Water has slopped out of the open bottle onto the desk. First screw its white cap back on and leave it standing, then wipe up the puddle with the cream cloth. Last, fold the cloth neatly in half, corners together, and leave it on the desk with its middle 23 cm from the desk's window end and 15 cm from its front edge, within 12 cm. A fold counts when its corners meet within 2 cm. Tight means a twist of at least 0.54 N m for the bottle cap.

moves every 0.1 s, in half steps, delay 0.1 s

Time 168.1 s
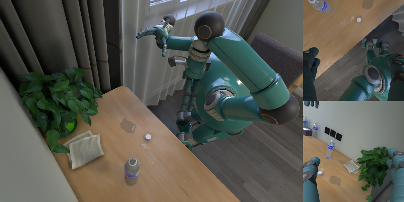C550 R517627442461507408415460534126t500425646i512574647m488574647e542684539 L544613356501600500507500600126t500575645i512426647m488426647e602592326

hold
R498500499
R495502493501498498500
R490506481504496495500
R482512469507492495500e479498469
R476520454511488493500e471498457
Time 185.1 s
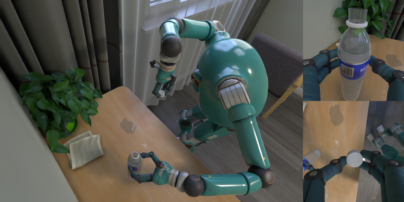C550 R530647382501600500567500574021t500481645i512521646m488517646e540608453 L507684320415529543545501589049t500534645i512468646m488467646e631675308

R502504501500492500500 L525496569497526492500e499478489
R500504500500492500500 L526496572495528493500e493484489
R500506500500492500500 L526498575497530495500e491492492
R500508500500490500500 L527500576498532496500e485496493
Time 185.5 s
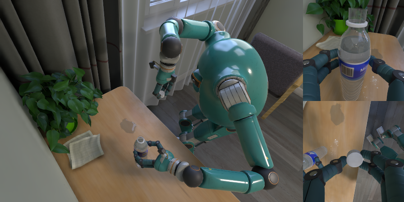C550 R530648382501600500563500578021t500481645i512521646m488517646e540609453 L513684335426535557561501579049t500534645i512468646m488467646e631671306

R500506500499488502500 L527498579500534497500
R500508500500488500500 L527498579501532498500
R502506501500488500500 L526498575503530500500
R502508501500488500500 L526500572504530501500
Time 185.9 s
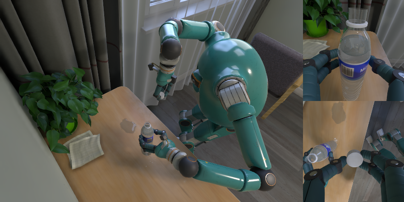C550 R530649382501600500556500583021t500481645i512521646m488517646e539610454 L519684352442537573578500562049t500534645i512468646m488467646e627671304

R500508500500488500500 L524500568506528502500
R500508500500488500500i500487496m500495499 L522500564507526504500
R500508500500486500500 L520500557507522504500e479516503
R500508500500486500500 L518502552507520504500e479514503
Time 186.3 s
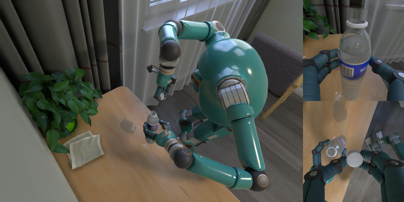C550 R530651382501600500548500587021t500481645i512521647m488517646e539611454 L525684367458532585589499545049t500534645i512468646m488467646e622675305

R500506500500488500500 L518502547507518504500
R502506501500490500500t500511496i500488496 L515502541507516504500
R502506501500490500500 L513504534506514502500
R500506500500492500500m500495498 L509506526506510502500
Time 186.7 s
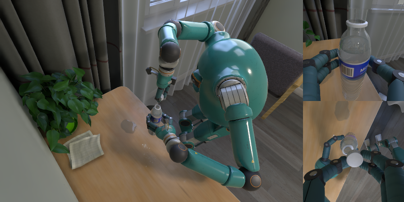C550 R530653382501600500540500592021t500481645i512521647m488517646e538612454 L529684378469527591595500532049t500534645i512468646m488467646e618679306

R500504500500494500500 L505512515
R500502500499496502500 L502516504500502500500
L500510500
R500500500
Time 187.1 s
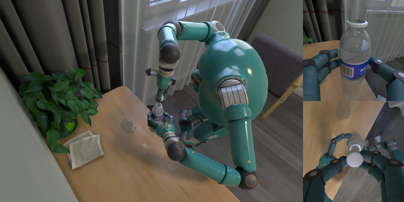C550 R530654382500600500536500593021t500481645i512521647m488517646e538613454 L530687382474524593596500527049t500534645i512468646m488467646e617682308

hold
hold
R500514500
R500526503
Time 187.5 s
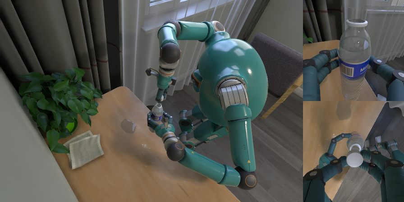C550 R530654382500600500535500594021t500481645i512521647m488517646e538613454 L530687382474524593596500527049t500534645i512468646m488467646e617682308

R500530503
R500526503
R500524503
R499520502
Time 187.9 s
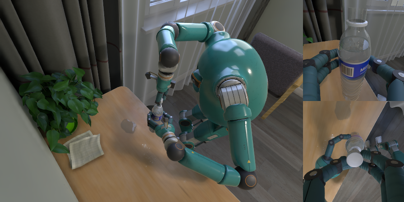C550 R530659382500600500535500594021t500481645i512521647m488517646e536617455 L530687382474524593596500527049t500534645i512468646m488467646e617682308

R500516500e497504503
R501514498
R500512500
R500514500
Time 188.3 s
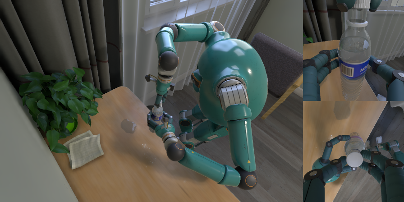C550 R530663382500600499536501593021t500481645i512521647m488517646e536618456 L530687382474524593596500527049t500534645i512468646m488467646e617682308

R500512500t500512495i500486495
Rt500513495i500485495m500494499
R500510500t500514495i500483494m500493499
Rt500516494i500482493m500491498 L500504497
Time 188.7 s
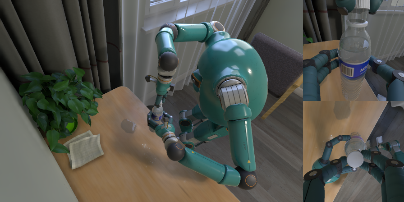C550 R530663382500600499536501593020t500482644i512521647m488517645e535619456 L530687382474524593596500527049t500534645i512468646m488467646e617682308

Ri500481493
R501506498503498500500
R501504498
R503504497
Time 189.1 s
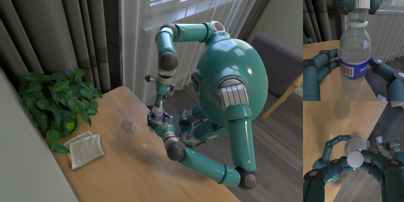C550 R530663382500600499535501594020t500482644i512521647m488517645e535619456 L530687382474524593596500527049t500534645i512468646m488467646e617682308

R504506498
R504508498
R501510498
R500512500
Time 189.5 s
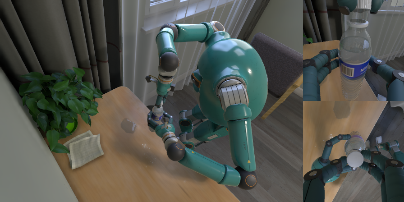C550 R531663382500600500535500594020t500482644i512521647m488517646e536619456 L530687382474524593596500527049t500534645i512469646m488467646e617682308

R500514500t500515494i500482493m500493498
R500514500
R500516500
hold
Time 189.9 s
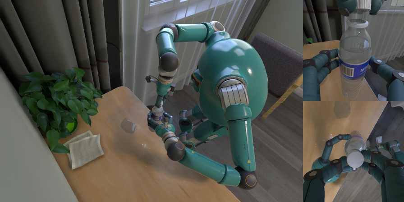C550 R531664382500600499535501594020t500482644i512521647m488517645e536619456 L530687382474524593596501527049t500534645i512469646m488467646e617682308

Rt500516494i500481492m500491498
Rt500517493i500480492
Rm500490498
R500514500t500518493i500479492
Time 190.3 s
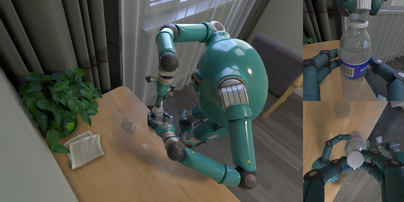C550 R531664382500600499535501594020t500482644i512521646m488517645e536619456 L530687382474524593596501527049t500534645i512469646m488467646e617682308

R500506500
R500500500
R501498498506500505500
R503496497511500512500
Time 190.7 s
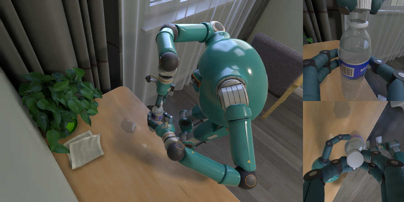C550 R531663382500600500535500594020t500482644i512521646m488517646e536619456 L530687382474524593596500527049t500534645i512469646m488467646e617682308

R504496495514500515500t500516494i500481493m500492498
R504498495512500513500
R501500498508500509500t500514495i500483494m500493498
R500500500i500484494m500494498
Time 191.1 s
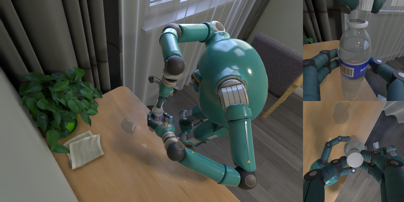C550 R531663382491599508535496594020t500482645i512521646m488517646e539616451 L530687382474524593596500527049t500534645i512469646m488467646e617682308

Rt500513495
Ri500485494m500495498
R500500500498500499500t500512496i500486495m500496499
R500500500495500496500
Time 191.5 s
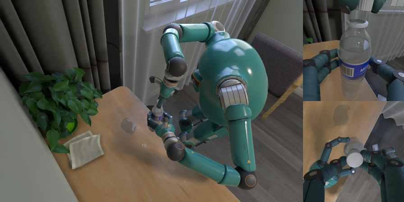C550 R531663382489599509535495593021t500481645i512521646m488517646e540615450 L530687382474524593596500527049t500534645i512469646m488467646e617682308

R499502502492500491500
R497504500492500488500
R496506502491500489500t500508497i500489496m500499499
R499506502492500491500
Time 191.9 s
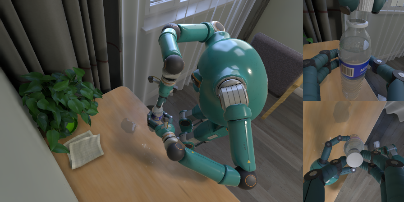C550 R531663382495600505535497594021t500481645i512521646m488517647e538617453 L530687382474524593596500527049t500534645i512469646m488467646e617682308

R499508502494500492500
R500510500
R500508500t500510496i500488496m500496499
Rt500513495i500487496m500495499
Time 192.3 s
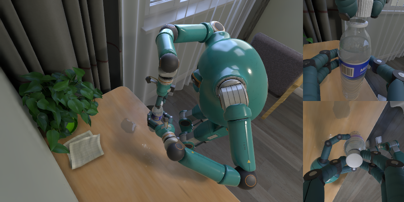C550 R531664382500600500535500594022t500480645i512520646m488517646e536620455 L530687382474524593596500527049t500534645i512469646m488467646e617682308

Rt500515494i500486495m500493498
Rt500517493i500484495m500492498
Rt500518493
R500504497500504500500
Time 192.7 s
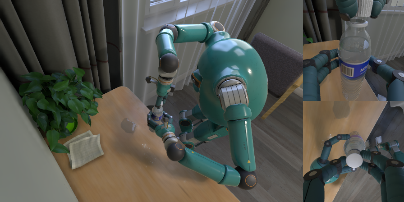C550 R531664382500600500535500594021t500481645i512520645m488517646e536620456 L530687382474524593596500527049t500534645i512469646m488467646e617682308

R498504499500520500500t500517493e500496503
R498504499500538500500
R498504499500560500500
R498504499500580500500t500514494i500485495m500494498
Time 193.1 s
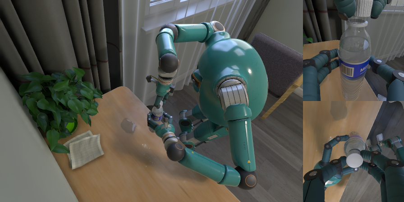C550 R531664382500600500548500588020t500481645i512520646m488517646e536619456 L530687382474524593596500527049t500534645i512469646m488467646e617682308

R498504499500596500500e500494503
R497504500500608500500
R497504500500614500500t500516494m500493498
R497504500501614498500e502492501
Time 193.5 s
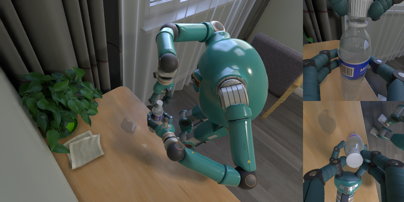C550 R530664382500600500592500539021t500481645i512520646m488517646e536618456 L530687382474524593596500527049t500534645i512469646m488467646e617682308

R499504502501614498500i500484495
R499504502500616500500
R500504503500616500500
R500504503501614498500e500490503
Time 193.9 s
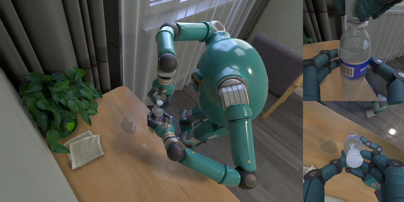C550 R530665382500600500591500458021t500481645i512520646m488517646e536617456 L530687382474524593596500527049t500534645i512469646m488467646e617682308

R502504501501614498500
R502504501501614498500
R503504503500614500500e499492504
R503504503500614500500
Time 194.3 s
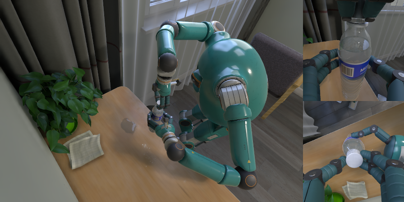C550 R530665383500600500529500404021t500481645i512520646m488517646e536615457 L530687382474524593596500527049t500534645i512469646m488467646e617682308

R504504501501614498500e502488504
R503504500501614498500
R503504500501614498500
R503504500501614498500e503488500
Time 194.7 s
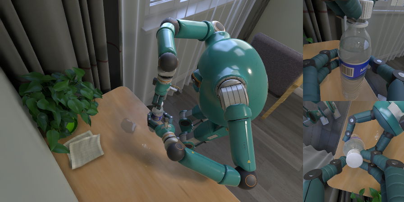C550 R530665383500600500449500414020t500481645i512520646m488517646e536613458 L530687382474524593596500527049t500534645i512469646m488467646e617682308

R504504498501614498500
R504504498501614498500e507482498 Le500498500
R504504498501614498500t500515494i500485495
R503504497501614498500
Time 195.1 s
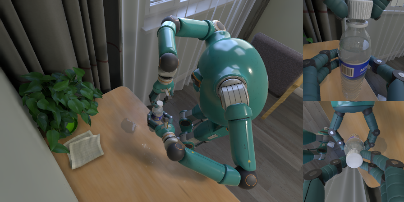C550 R531665383500600500402500481020t500481645i512520646m488517646e537609458 L530687382474524594596500527049t500534645i512469646m488467646e617681308

R501504496500614500500
R501504496500614500500e508482497
R501504496501614498500
R501504496501610498500
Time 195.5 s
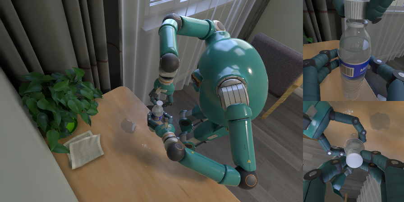C550 R531665383500600500420500561021t500481645i512520646m488517646e538606458 L530687382474524594596500527049t500534645i512469646m488467646e617681308

R501504496500590500500e508486497
R500504497498564499500
R500504497498536499500
hold
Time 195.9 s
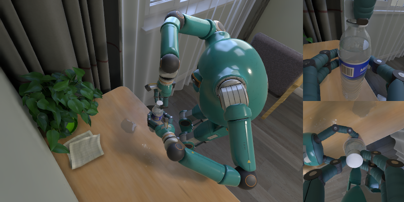C550 R531665382500600500474500597021t500481645i512520646m488517646e540604457 L530687382474524594596500527049t500534645i512469646m488467646e617682308

hold
hold
Rt500508497i500493498m500497499 Lt500477494i500518495m500519495
Rt500500499i500499500m500499500
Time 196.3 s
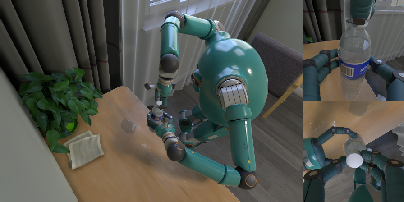C550 R531665382500600500480500598021t500481645i512520646m488517646e540603457 L530687382474524593596500527049t500534645i512469646m488467646e617682308

Rt500498500i500501500m500501500 Lt500476494
Rt500497500i500502500m500503500
Rt500497500i500504500m500504500
Rt500493500i500507500m500510500
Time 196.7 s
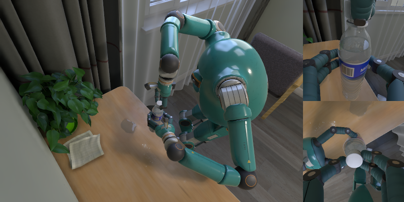C550 R531665382500600500480500598025t500479645i512522646m488518646e540603457 L530687382474524593596500527048t500534645i512469646m488468646e617682308

Ri500508500m500510500
Ri500505500m500507500
Ri500501500m500503500
hold
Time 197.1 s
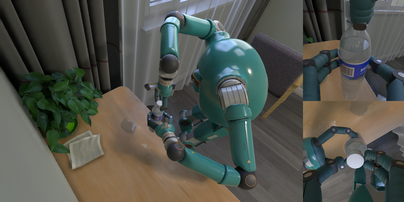C550 R531666382500600500480500598039t500472645i512529646m488528646e540604457 L530687382474524593596500527048t500534645i512469646m488468646e617682308

R499498502500490500500t500499501i500498501
R499498502500470500500
R499500502500450500500
R500500500500430500500e497506500
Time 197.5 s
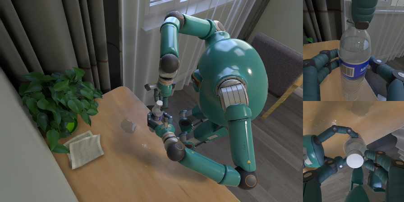C550 R531665382500600500470500595040t500471646i512528647m488528646e539604457 L530687382474524593596500527048t500534645i512469646m488468646e617682308

R499500502500414500500
R499500502500402500500
R499502502500396500500
R499502502499394502500e495510503
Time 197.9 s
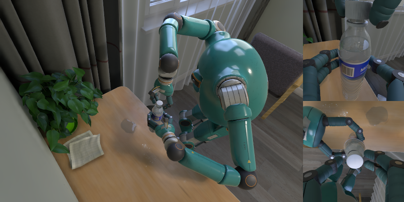C550 R531665383501600500421501561040t500471646i512528647m488528646e538607457 L530687382474524593596500527048t500534645i512469646m488468646e617682308

R500500500499394502500
R502500501502394501500
R499500502500394500500
R497502500500394500500e496512505
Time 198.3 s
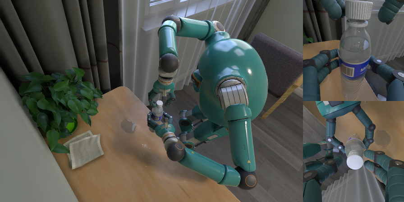C550 R531665383500600500401500488040t500471646i512528647m488528646e537610457 L530687382474524593596500527048t500534645i512469646m488468646e617682308

R497500500499394502500
R500500500500392500500
R500502500500392500500
R498502499500394500500e498510499
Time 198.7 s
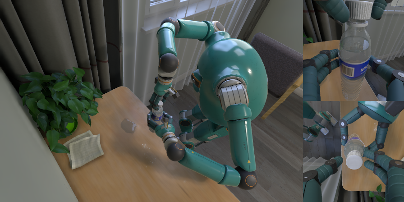C550 R530665383500600500439500421040t500471646i512528647m488528646e536613458 L530687382474524593596500527048t500534645i512469646m488468646e617682308

R498500499499394502500
R498500499499394502500
R498500499500394500500e500508497
R498500499502394501500
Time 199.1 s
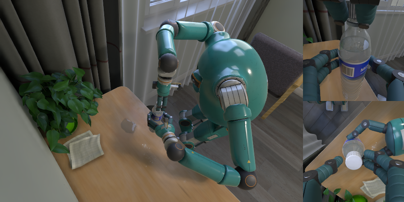C550 R530665383500600499513499401040t500471646i512528647m488528646e535615458 L530687382474524593596500527048t500534645i512469646m488468646e617682308

R498500499500394500500
R498502499500392500500e500508497
R498500499499392502500
R500500497499394502500
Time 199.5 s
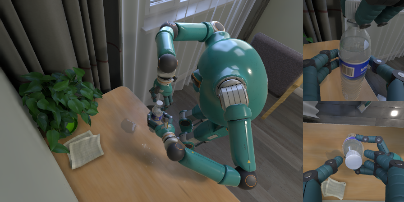C550 R530665383501600500579500439040t500471646i512528647m488528646e535617457 L530687382474524593596500527048t500534645i512469646m488468646e617682308

R503502497500394500500e501506496
R501500498500394500500
R501500498499394502500
R501500498499392502500e500502497
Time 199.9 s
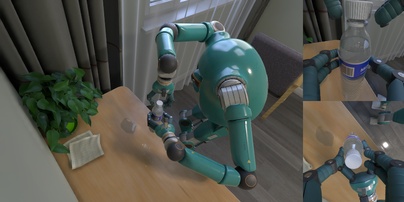C550 R530665382501600500599499513040t500471646i512528647m488528646e536618456 L530687382474524593596500527048t500534645i512469646m488468646e617682308

R501500498500392500500
R500500500500394500500
R502502501500406500500
R500500500499424502500
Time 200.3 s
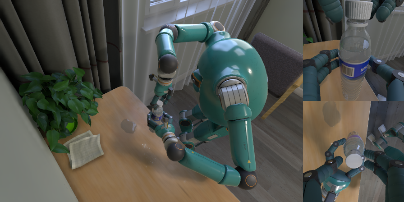C550 R530665382501600500560499580040t500471646i512528647m488528646e535620456 L530687382474524593596500527048t500534645i512469646m488468646e617681308

R501500498499450502500e500496497
R500500500500478500500
hold
R500500500500500500500
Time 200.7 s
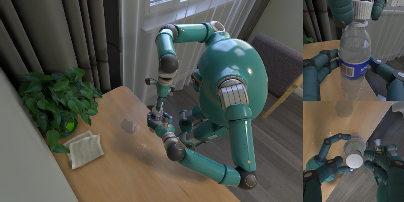C550 R531665382500600500525500597040t500471646i512528647m488528646e535620456 L530687382474524593596500527048t500534645i512469646m488468646e617682308

hold
R501500498t500509500i500491500m500492501
R501500496t500513500i500488500m500489501
R502500494t500513500i500487500m500488500
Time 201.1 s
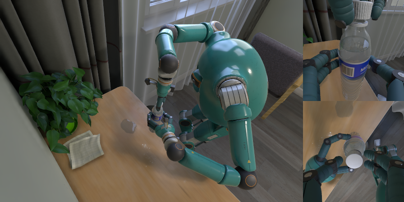C550 R531665382500600500525500597038t500472646i512526647m488527647e535620456 L530687382474524593596500527048t500534645i512469646m488468646e617682308

Rt500502499i500498499m500499499
Rt500508496i500492496m500496497
Rt500517491i500484493m500490495
Rt500515493i500486495m500490496
